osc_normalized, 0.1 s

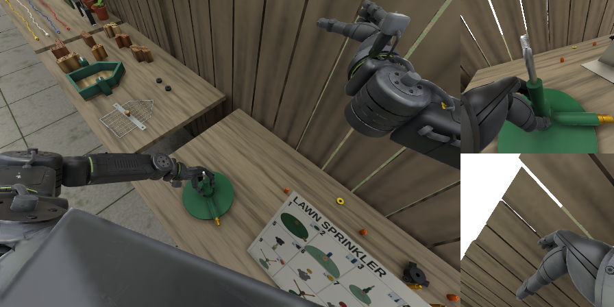R 567 -31 600, 68 73 1, 73 -68 5, 81, tips 13 -10 103, 18 89 104, 3 90 105, -11 90 102, -24 88 86. L 394 211 62, -23 -46 -86, -89 45 0, 31, tips 13 -16 104, 20 -59 105, 6 -60 104, -8 -34 49, -18 -33 44. Base. Camera 120 26 769, 52 18 -83, 33 -94 0

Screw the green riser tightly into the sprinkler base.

[0.000, -0.004, 0.000, 0.000, 0.000, 0.000, -1.00, 0.000, 0.000, 0.000, 0.000, 0.000, 0.000, 0.000, 0.000, 0.000, 0.000, 0.000, 0.000, 0.000, 0.000, 0.000, 0.002, -0.002, -0.004, 0.000, -0.002, -0.323, 0.61, 0.000, 0.000, 0.000, 0.000, 0.000, 0.000, 0.000, 0.000, 0.000, 0.000, 0.000, 0.000, 0.000, 0.000, 0.000, 0.000, 0.000, 0.000]
